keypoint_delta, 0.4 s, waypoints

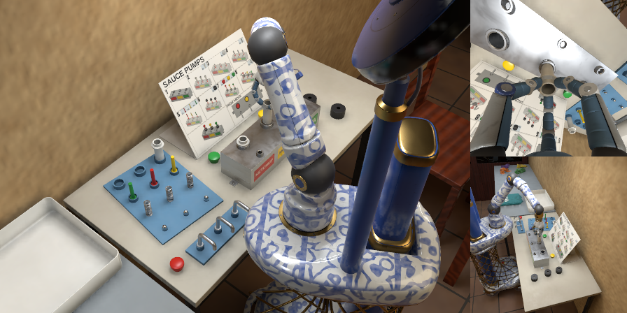R 96 1148 1356, -2 100 -2, -61 -3 -79, 25, tips 0 -20 146, 17 9 147, -20 11 147. Base. Camera 2153, -1 72 69, 100 1 0

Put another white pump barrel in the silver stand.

R500560500490499488509500512t500504498i495496497m506496497 B500500500
